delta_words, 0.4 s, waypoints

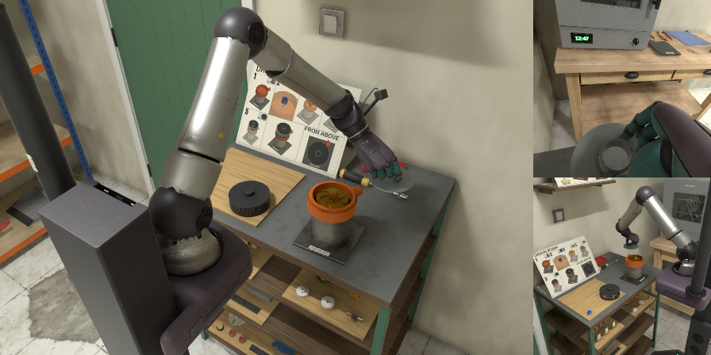R 298 696 885, 41 89 17, 39 0 -92, 26, tips 15 18 124, 14 72 125, 6 45 63, -10 42 56, -22 42 51. Base. Camera 896, -2 62 79, 100 4 0

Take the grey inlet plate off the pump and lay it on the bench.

R right 48 down 93 away 14 cw 10 close 15t501515497i503486497m500500500r499501499l500500500 B500500500
